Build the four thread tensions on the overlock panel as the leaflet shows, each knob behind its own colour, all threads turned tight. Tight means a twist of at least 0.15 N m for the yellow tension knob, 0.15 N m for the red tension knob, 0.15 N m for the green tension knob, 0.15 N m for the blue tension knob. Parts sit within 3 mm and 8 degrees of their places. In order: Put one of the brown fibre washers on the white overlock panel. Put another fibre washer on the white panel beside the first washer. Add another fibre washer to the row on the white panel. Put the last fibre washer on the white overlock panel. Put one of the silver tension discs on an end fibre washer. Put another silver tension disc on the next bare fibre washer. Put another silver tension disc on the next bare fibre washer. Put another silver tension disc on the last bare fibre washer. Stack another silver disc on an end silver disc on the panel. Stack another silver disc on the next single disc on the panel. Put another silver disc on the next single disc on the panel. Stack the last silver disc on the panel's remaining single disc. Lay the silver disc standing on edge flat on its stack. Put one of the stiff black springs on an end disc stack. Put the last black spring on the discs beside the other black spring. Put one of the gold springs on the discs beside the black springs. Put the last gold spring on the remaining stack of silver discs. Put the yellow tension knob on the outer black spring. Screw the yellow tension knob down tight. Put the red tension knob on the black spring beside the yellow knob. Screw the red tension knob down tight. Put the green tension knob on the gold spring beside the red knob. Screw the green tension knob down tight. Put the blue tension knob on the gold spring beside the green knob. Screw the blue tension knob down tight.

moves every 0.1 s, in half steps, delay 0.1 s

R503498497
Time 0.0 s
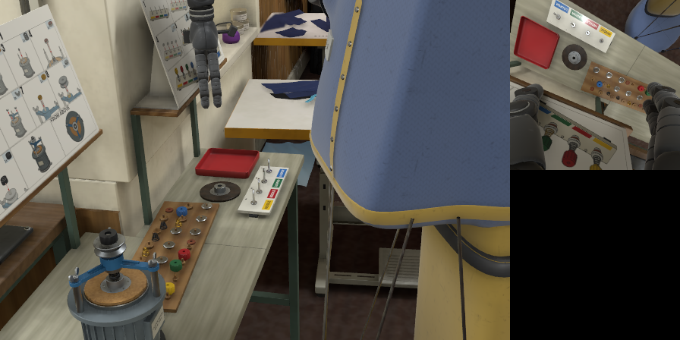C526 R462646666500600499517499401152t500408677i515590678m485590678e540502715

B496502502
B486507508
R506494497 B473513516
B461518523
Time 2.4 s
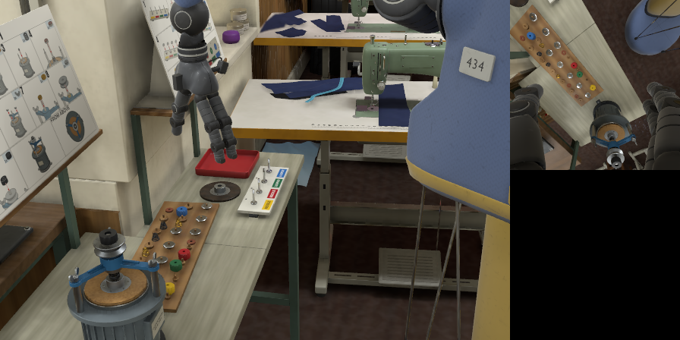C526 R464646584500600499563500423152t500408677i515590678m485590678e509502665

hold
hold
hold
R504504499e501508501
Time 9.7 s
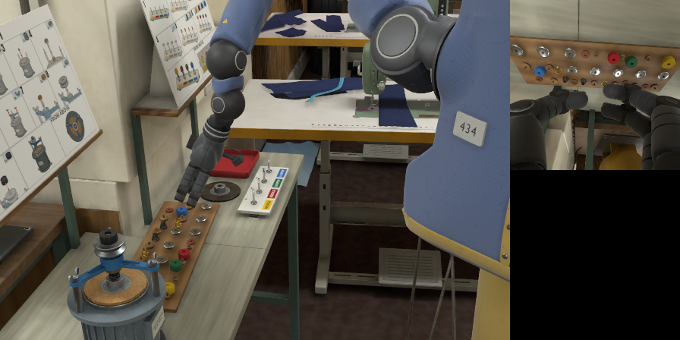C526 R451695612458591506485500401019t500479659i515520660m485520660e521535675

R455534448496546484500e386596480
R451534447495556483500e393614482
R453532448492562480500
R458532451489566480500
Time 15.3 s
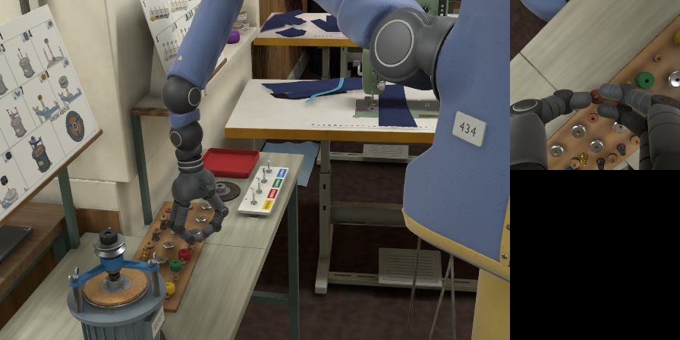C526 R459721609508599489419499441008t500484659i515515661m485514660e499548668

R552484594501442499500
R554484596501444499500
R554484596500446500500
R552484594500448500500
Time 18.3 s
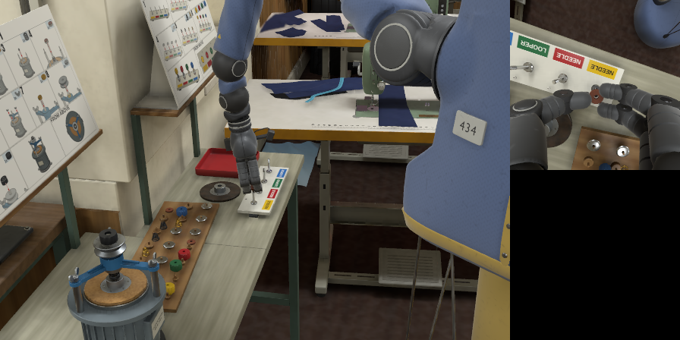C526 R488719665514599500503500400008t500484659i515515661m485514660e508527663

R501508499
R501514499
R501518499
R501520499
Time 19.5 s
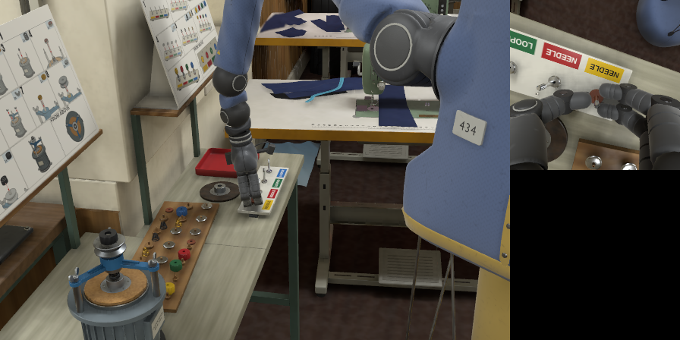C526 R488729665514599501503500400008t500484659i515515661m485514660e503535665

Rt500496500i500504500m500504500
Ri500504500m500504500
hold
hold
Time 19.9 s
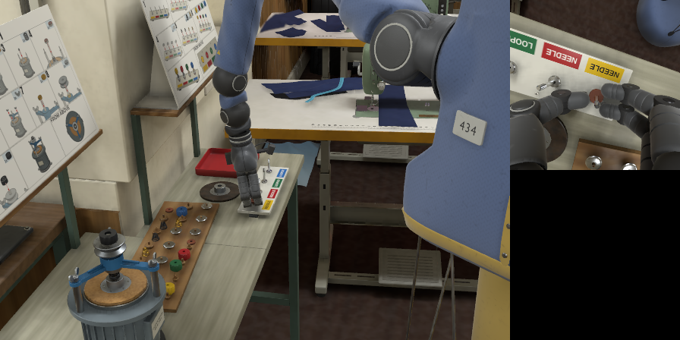C526 R488729666514599501503500400015t500480659i515518661m485518660e503535665

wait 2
R501482499
R501464499
R504448499
R501440496500502500500i500499500
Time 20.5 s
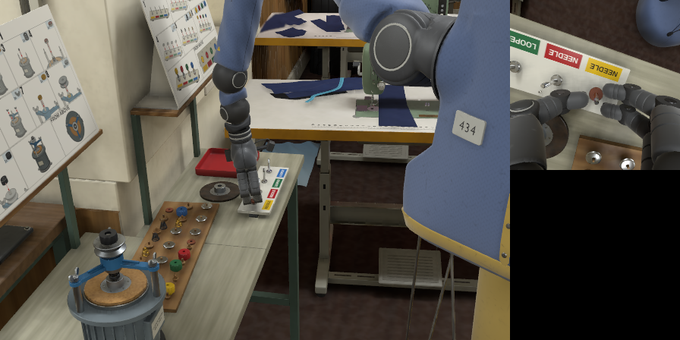C526 R488725665513599501503500400017t500480659i515519661m485519660e505532664

R487440484497516500500
R474450467497534500500
R458478449497550503500
R446504436496562504500t500501500
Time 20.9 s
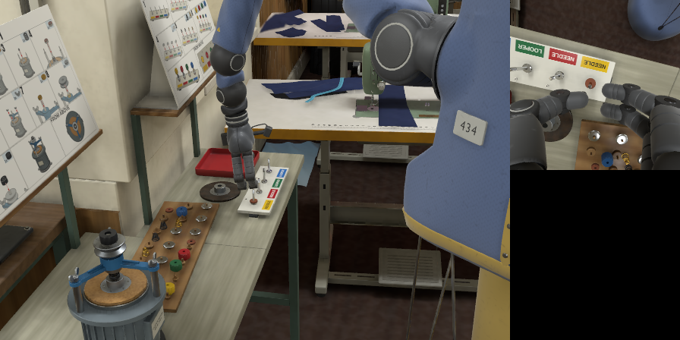C526 R485713662513599498490499401017t500479659i515518661m485519660e511522662

R446516433496568504500
R449514438496568504500
R453512440497568506500
R456512440497568506500
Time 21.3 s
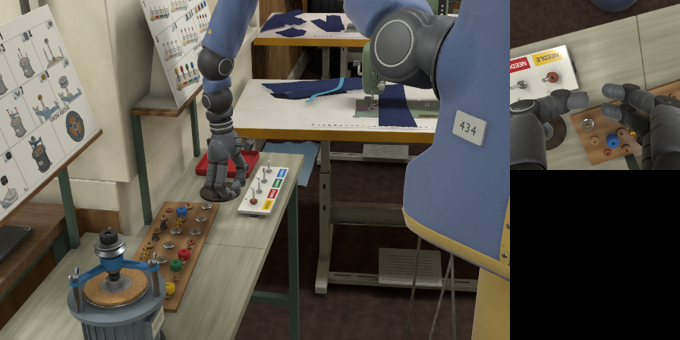C526 R472716646506599489438496421016t500480659i515518661m485519660e514531669

R456512437498568507500
R451514436500568506500
R449514436500566506500e484558518
R447514434500562506500
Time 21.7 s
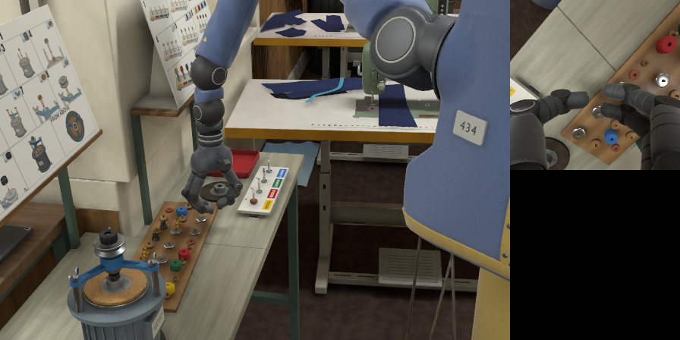C526 R460719632497599488407493463016t500480659i515518661m485519660e512540673

R453512440500548506500
R462514450501536504500
R478518466503522503500
R492518483501510501500
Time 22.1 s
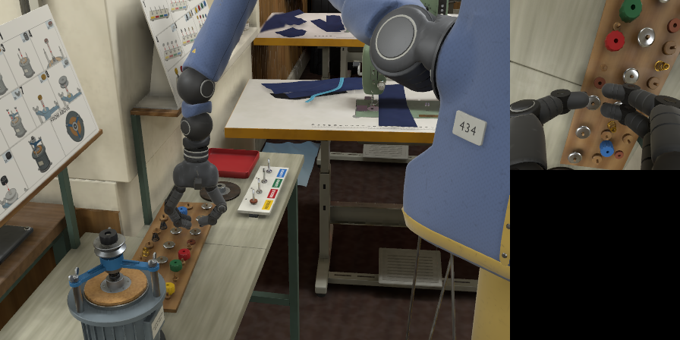C526 R450723621490599491401490496016t500480659i515518661m485519660e506550674

R497510494
hold
hold
hold
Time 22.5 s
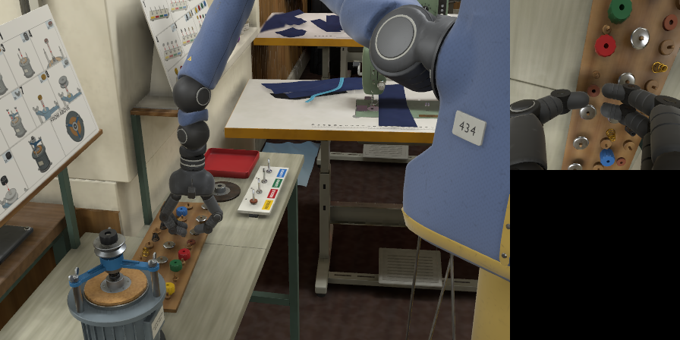C526 R449726620490599491401490499016t500480659i515518661m485519660e505552674

hold
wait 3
R503506500500506500500
R501514501500510500500
R501520501500508500500
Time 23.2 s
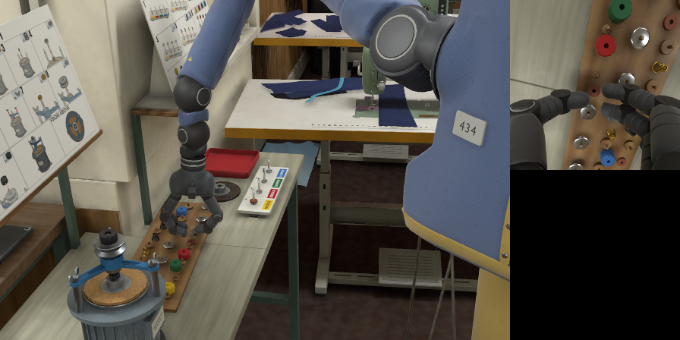C526 R449726620490599492401490500016t500480659i515518661m485519660e505552674

R503520500
R503516500
R501512499
R501508499
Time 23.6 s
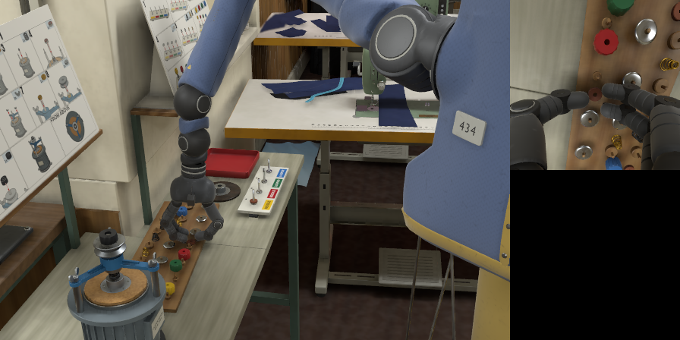C526 R449731620490599492401490504016t500480659i515518661m485519660e503555673

hold
R503498500
Rt500504500i500495500m500496500
Rt500505500i500494500m500495500
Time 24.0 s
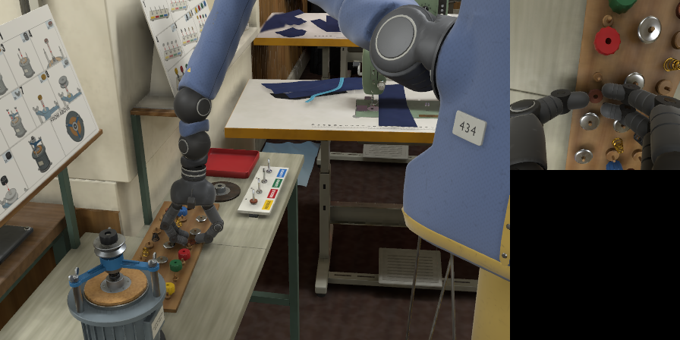C526 R449732620490599492401490504014t500481659i515517661m485518660e502557673

Ri500494499m500495500
Rt500501500i500498499m500495500
Rt500500499i500498499m500499499
Rt500502498i500497498m500498498
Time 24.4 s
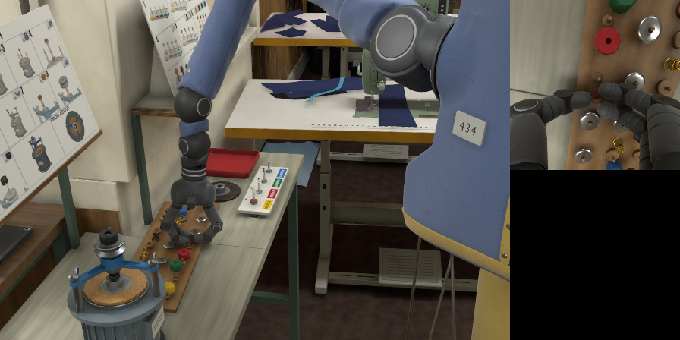C526 R449732620490599492401490504008t500483659i515514661m485515661e502556673

hold
Ri500497499m500498499
Rt500503499
hold
hold
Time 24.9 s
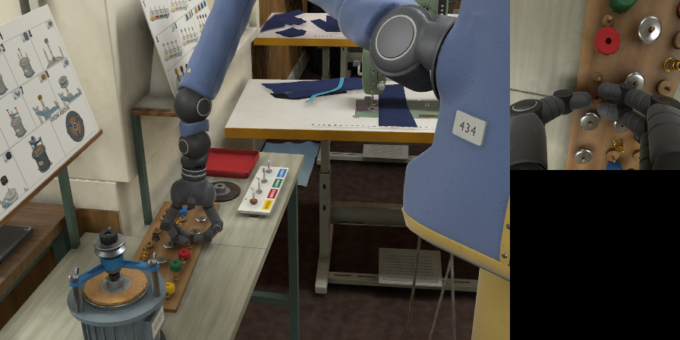C526 R449732620490599492401490504008t500483658i515514661m485515660e502557673

R501494499
R501490499
R503484500
R504480501
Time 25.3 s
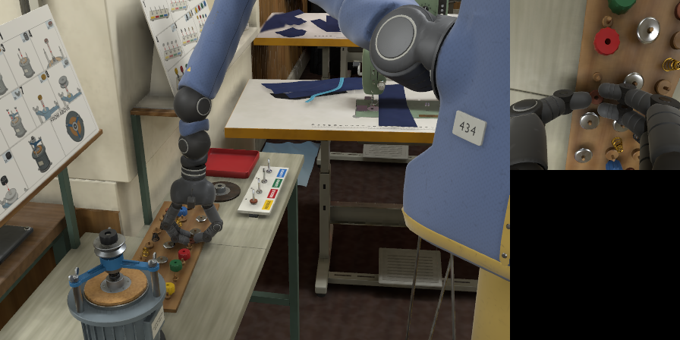C526 R449732620490599492401490504008t500484659i515514661m485515660e502556673

R514472514500496500500
R526466533500490500500
R544468560500480500500
R557474581499472501500
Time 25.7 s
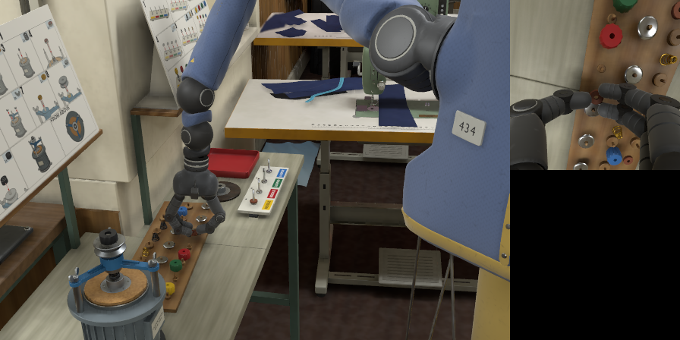C526 R452726624490599492401490500008t500484659i515514661m485515660e507550674

R562478590499464501500e545448501
R565478593500460500500e540454498
R565478593500458500500e534456495
R564478591499456499500
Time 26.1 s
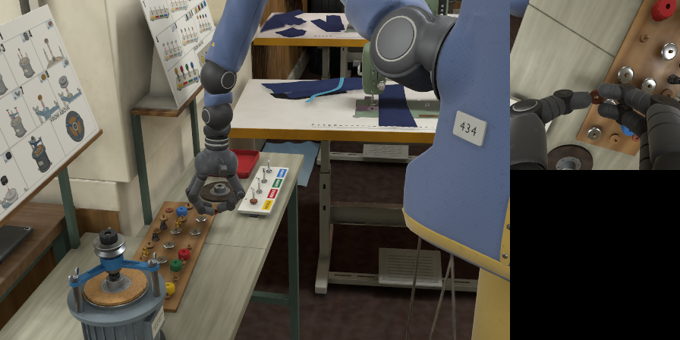C526 R465722642492599489404489474008t500484659i515514661m485515660e517537673

R564478591500456497500
R562478590501458499500
R561480586500464500500
R555482580500470500500
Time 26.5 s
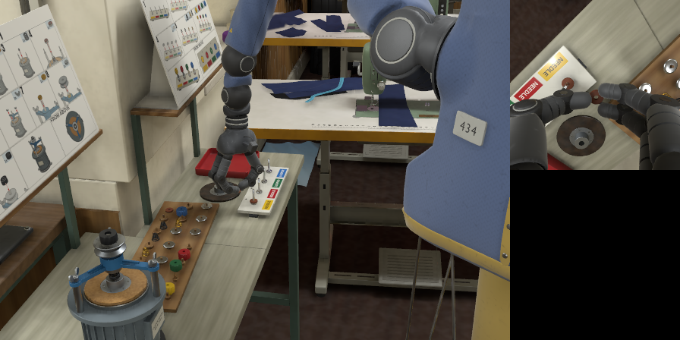C526 R479718663496599487418490444008t500484659i515514661m485515660e522527670

R549484570501476499500
R540490556501484499500
R528502534500490500500
R515512519
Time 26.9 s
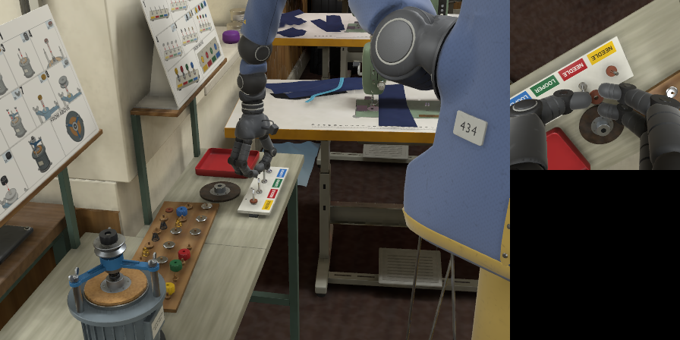C526 R490715679499599487430490430008t500484659i515514661m485515660e524523669

R506510506501498499500
hold
hold
hold
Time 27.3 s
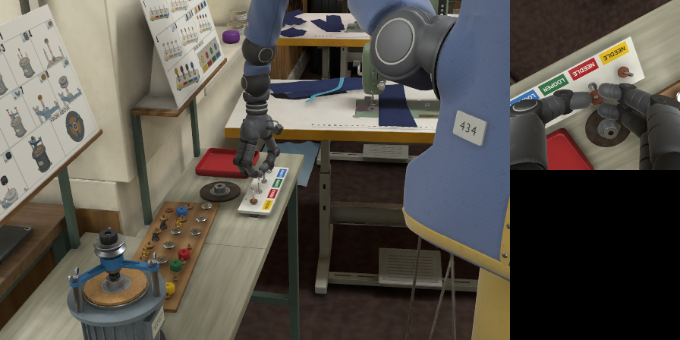C526 R492717681499599487432490428008t500484659i515514661m485515660e523525670

hold
hold
R499498499
hold
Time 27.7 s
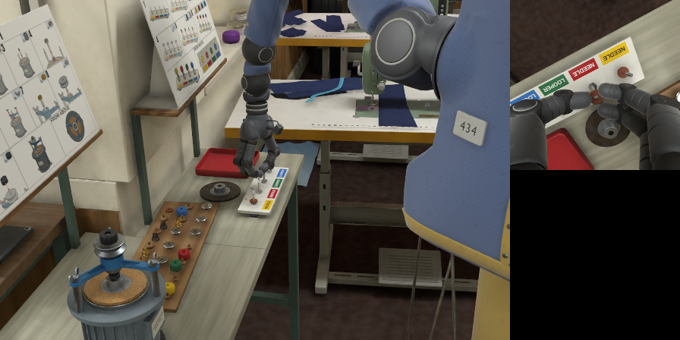C526 R492717681499599487431490428008t500484659i515514661m485515660e523525670

R499498499
hold
hold
hold
R501500499
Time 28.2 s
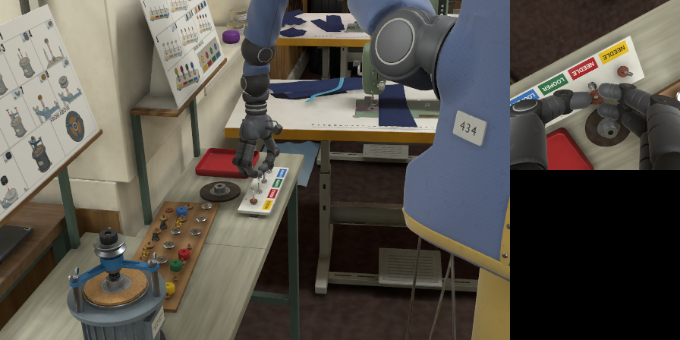C526 R492717681499599487431490428008t500484659i515514661m485515660e523525670

R504504499
R504506499
R501506499
R501506499
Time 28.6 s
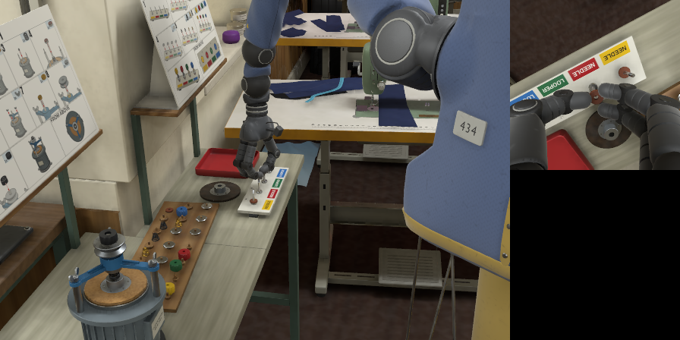C526 R492718681499599487432490428008t500484659i515514661m485515660e523526670

R501506499
R501508499
R501510499
R501512499
